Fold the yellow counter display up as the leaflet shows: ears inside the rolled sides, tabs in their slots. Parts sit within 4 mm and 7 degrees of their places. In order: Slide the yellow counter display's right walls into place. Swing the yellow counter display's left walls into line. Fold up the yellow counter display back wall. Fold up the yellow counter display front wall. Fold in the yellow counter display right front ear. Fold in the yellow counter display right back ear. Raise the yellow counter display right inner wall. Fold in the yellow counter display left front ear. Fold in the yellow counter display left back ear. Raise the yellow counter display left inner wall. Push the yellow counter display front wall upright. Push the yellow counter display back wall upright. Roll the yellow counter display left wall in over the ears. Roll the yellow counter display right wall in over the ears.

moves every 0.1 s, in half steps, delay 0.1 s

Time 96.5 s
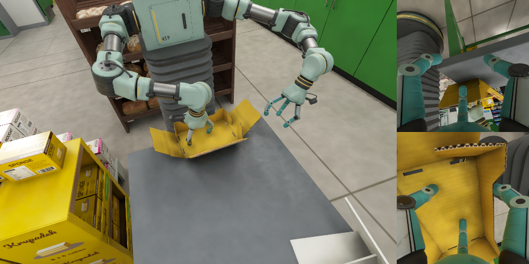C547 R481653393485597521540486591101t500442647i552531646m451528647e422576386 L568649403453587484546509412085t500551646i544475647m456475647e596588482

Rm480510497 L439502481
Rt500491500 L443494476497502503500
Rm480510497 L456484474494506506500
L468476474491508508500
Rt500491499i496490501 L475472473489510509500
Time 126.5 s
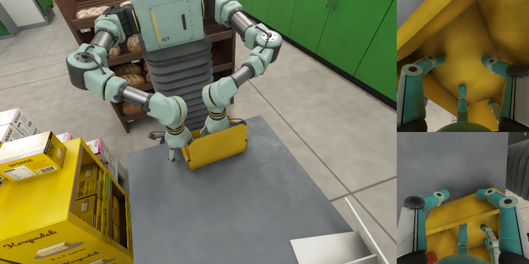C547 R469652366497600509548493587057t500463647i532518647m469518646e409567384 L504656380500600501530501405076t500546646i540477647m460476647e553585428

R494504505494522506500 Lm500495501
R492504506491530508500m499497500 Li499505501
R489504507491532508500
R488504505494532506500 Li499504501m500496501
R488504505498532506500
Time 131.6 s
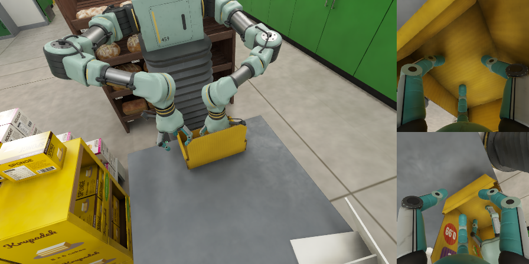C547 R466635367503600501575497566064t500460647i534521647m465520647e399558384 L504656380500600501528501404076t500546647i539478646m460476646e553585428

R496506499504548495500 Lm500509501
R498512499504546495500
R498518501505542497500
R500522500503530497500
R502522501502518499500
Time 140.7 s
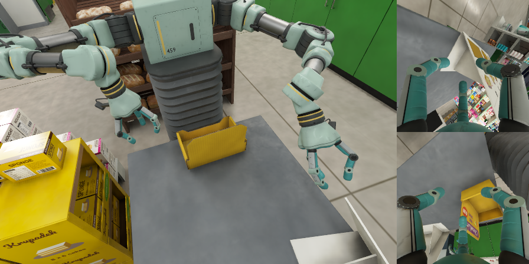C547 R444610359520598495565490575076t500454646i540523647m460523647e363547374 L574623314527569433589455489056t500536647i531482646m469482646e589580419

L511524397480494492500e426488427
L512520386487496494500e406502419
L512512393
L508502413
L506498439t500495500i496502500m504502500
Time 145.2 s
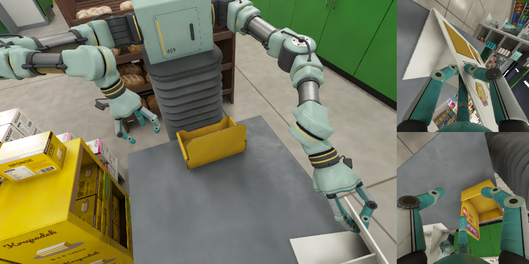C547 R444610359520598495565490575076t500454646i540523647m460523647e363547374 L577627288533560427586450498000t500511646i505497647m494497646e568578400

L477490512498496499500e494488494
L468492515499492502500e490480493
L461492519500492500500e487474488
L451496523500490500500e483474486
L446496525500490500500e480470483
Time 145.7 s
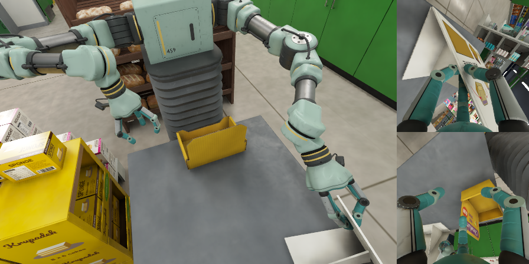C547 R444610359520598495565490575076t500454646i540523647m460523647e363547374 L573626289535559428587450501000t500511646i505497647m494497646e568575400

L442498526500488500500i482511486e472470481
L442496526500488500500e465462477
L442496524500488500500e461462477
L442498524502488501500m517509488e457468476
L447500521502488501500e455470478
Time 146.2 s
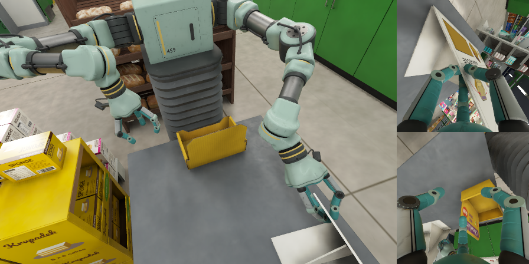C547 R444610359520598495565490575076t500454646i540523647m460523647e363547374 L562626293540559430586450507000t500511646i504497646m494497646e565568397

L452500521502490501500e460478481
L461502517500492500500e464486482
L468502515500494500500e469498484
L477504512500494500500
L482506509
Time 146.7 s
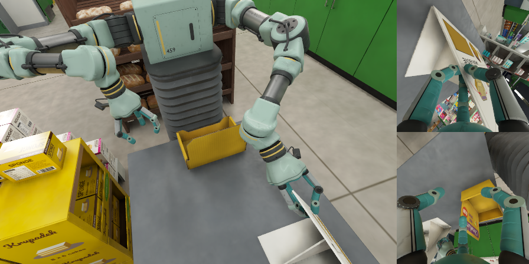C547 R444610359520598495565490575076t500454646i540523647m460523647e363547374 L554626297545559433585449513000t500511646i504497646m494498646e558563394

hold
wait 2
L496504505
hold
hold
L498498506
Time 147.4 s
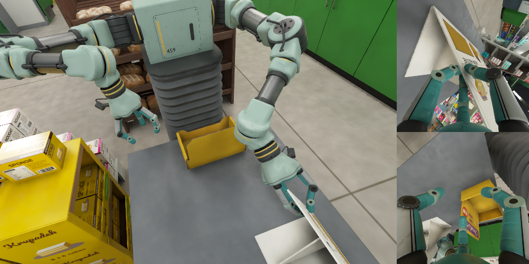C547 R444610359520598495565490575076t500454646i540523647m460523647e363547373 L552626297547559434585449515000t500511646i504497646m494498645e556563393

L500494506t500488494i487508490m514507491
L502494507t500496498i495503497m505502497
Lt500501500i501500500m499500500
Lt500502500i502499500m498499500
Lt500503500i503499500m497499500
Lt500504499i503499499m497499499
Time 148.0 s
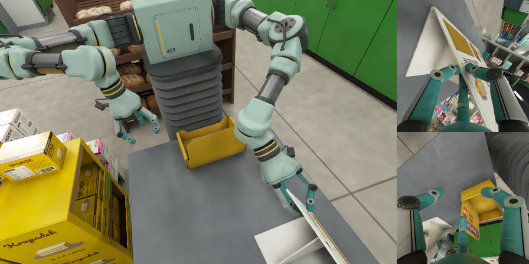C547 R444610359520598496565490575076t500454646i540523647m460523647e363547374 L551626298546559434585449514004t500513647i506496647m492497646e557562393

Lt500512500i515492500m489493500
Lt500519500i525487499m482489501
Lt500514500i521489500
Lt500507500i511494500m490493501
Li502499501
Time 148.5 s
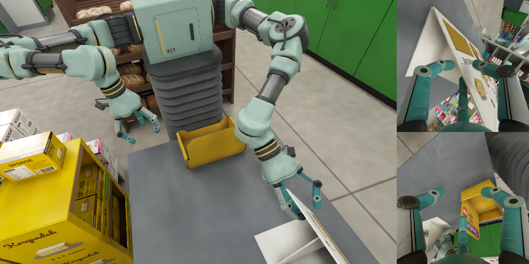C547 R444610359520598495565490575076t500454646i540523647m460523647e363547374 L552626298546559434585449514042t500531646i526485646m477488647e557562393

Lm498498500
L500496506
L492496525
L483494549
L477486583501502503500
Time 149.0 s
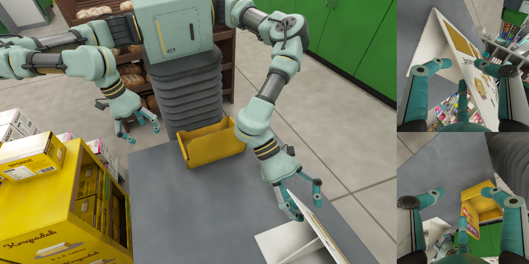C547 R444610359520598496565490575076t500454646i540523647m460523647e363547374 L551626299546559434585449514048t500532647i528484647m472484647e557562393

L477474610505504504500
L497456627513512506500e577428549
L523446630523522507500e599418572
L547438625530530511500
L558436616534534513500
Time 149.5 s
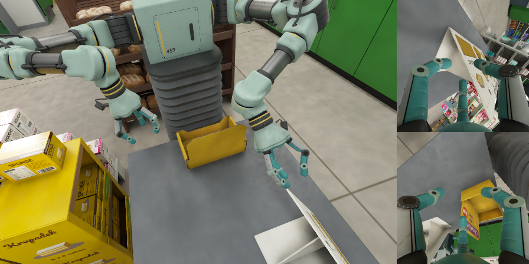C547 R444610359520598496565490575076t500454646i540523647m460523647e363547374 L550620320540565435587451504048t500532647i528484647m472484647e569550400

L560440604531534514500
L554446588527532513500
L544458568522526511500
L533468550514520509500
L518480531509512505500
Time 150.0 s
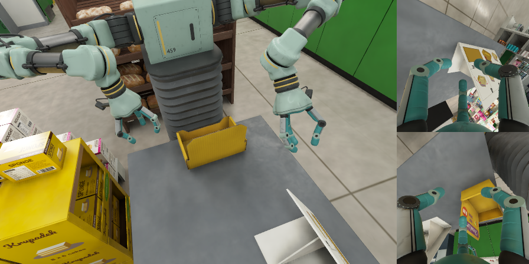C547 R445610359520598495565490575076t500454646i540523647m460523647e363547374 L560610337521579442589460478048t500532647i528484647m472484647e589540421

L510488516
hold
hold
hold
hold
hold
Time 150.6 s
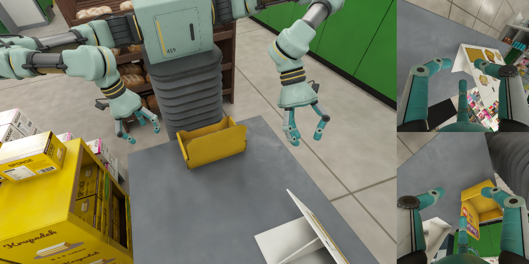C547 R444610359520598495565490575076t500454646i540523647m460523647e363547374 L561609340518581444588462473048t500532647i528484647m472484647e593539426

hold
L499498502
hold
L499500502
hold
L499498502
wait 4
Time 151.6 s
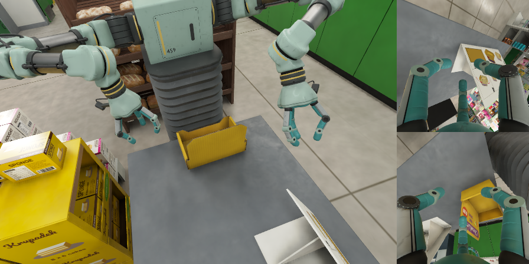C547 R444610359520598495565490575076t500454646i540523647m460523647e363547374 L561609340518581444588462473048t500532647i528484647m472484647e593539426

hold
hold
hold
hold
hold
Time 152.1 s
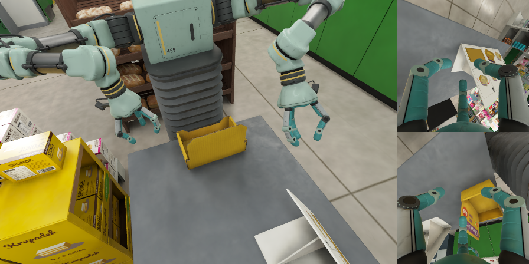C547 R444610359520598495565490575076t500454646i540523647m460523647e363547374 L561609340518581444588462473048t500532647i528484647m472484647e593539426

done
